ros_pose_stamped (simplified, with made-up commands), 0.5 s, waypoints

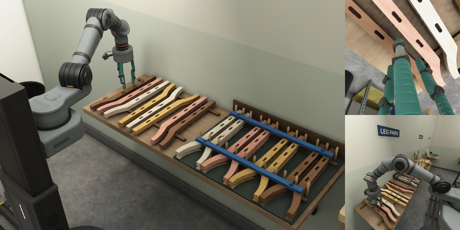R 622 228 85, -1 1 -100, 0 -100 -1, 55. Base. Camera -538 -1227 1159, 59 57 -57, 67 -74 -5
pose: {position: {x: 0.6220, y: 0.2278, z: 0.0852}, orientation: {x: -1.000, y: -0.001, z: 0.006, w: 0.003}}
gripper: {position: 0.0550}
base: {forward: 0.0000, left: 0.0000, turn_left: 0.000}

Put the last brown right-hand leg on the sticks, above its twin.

pose: {position: {x: 0.6233, y: 0.2311, z: 0.0312}, orientation: {x: -1.000, y: 0.003, z: 0.004, w: 0.000}}
base: {forward: 0.0000, left: 0.0005, turn_left: 0.000}
